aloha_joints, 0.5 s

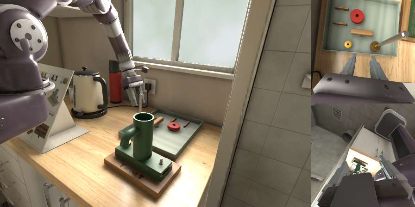R joints 4 6 -4 132 34 52 26, 341 -111 324, 3 43 -90, -80 -53 -28, 94. L joints 103 41 35 66 -149 -51 -130, 52 631 104, 42 -5 -91, -9 -100 1, 41. Torso joints 859. Base. Camera 493 44 375, -47 81 -35, 85 52 6
[1.790, 0.712, 0.607, 1.153, -2.605, -0.891, -2.265, 0.44, 0.077, 0.102, -0.065, 2.301, 0.591, 0.900, 0.462, 1.00, 0.859, 0.000, 0.000, 0.000]

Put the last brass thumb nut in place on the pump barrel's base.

[1.736, 0.913, 0.500, 0.964, -2.559, -0.901, -2.085, 0.44, 0.079, 0.102, -0.064, 2.301, 0.590, 0.900, 0.461, 1.00, 0.859, 0.000, 0.000, 0.000]
